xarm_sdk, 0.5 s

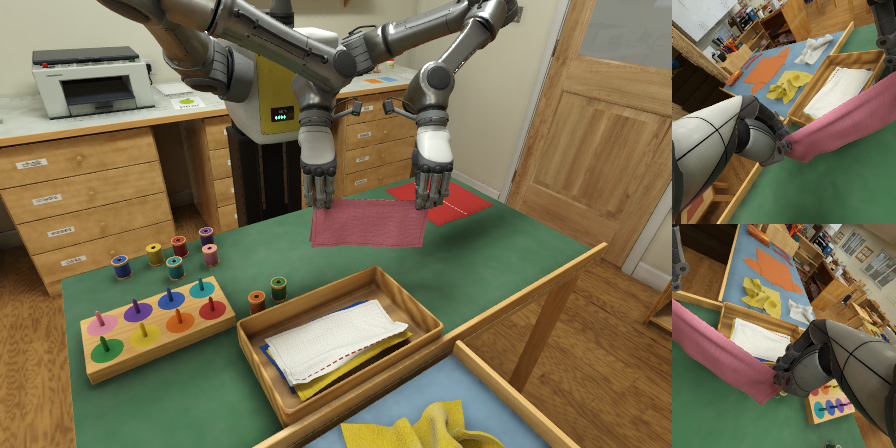R 522 -147 971, -1 0 -100, 87 -49 -1, 0, tips 17 40 133, 25 52 135, 7 52 136, -11 51 131. L 611 38 970, 0 0 -100, -87 49 0, 0, tips 20 -55 130, 25 -69 135, 7 -65 135, -11 -63 131. Base. Camera 1099 -503 1360, -69 47 -55, 54 84 4
right.set_servo_cartesian([522.4, -147.4, 970.5, -179.7, 0.5, 61.0])
right.set_gripper_position(0)
right.move_thumb(17.0, 40.3, 133.0)
right.move_index(25.3, 51.7, 134.9)
right.move_middle(7.4, 51.5, 135.5)
right.move_ring(-11.1, 51.2, 131.3)
left.set_servo_cartesian([611.3, 38.2, 970.3, 179.8, 0.1, -119.1])
left.set_gripper_position(0)
left.move_thumb(19.6, -54.8, 129.8)
left.move_index(24.7, -69.0, 134.5)
left.move_middle(7.2, -64.5, 135.3)
left.move_ring(-11.2, -62.9, 131.3)
base.move(0.0, 0.0, 0.0)

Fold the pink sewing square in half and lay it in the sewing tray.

right.set_servo_cartesian([553.1, -204.4, 971.1, -179.7, 0.1, 70.1])
right.move_thumb(22.0, 77.3, 113.0)
right.move_index(18.2, 29.6, 122.7)
right.move_middle(4.8, 38.5, 127.9)
right.move_ring(-11.1, 51.1, 131.3)
left.set_servo_cartesian([611.1, -6.3, 970.6, 180.0, 0.1, -110.0])
left.move_thumb(22.6, -80.4, 113.6)
left.move_index(22.5, -49.4, 127.0)
left.move_middle(6.3, -52.1, 129.8)
base.move(0.0, -0.1, 0.0)
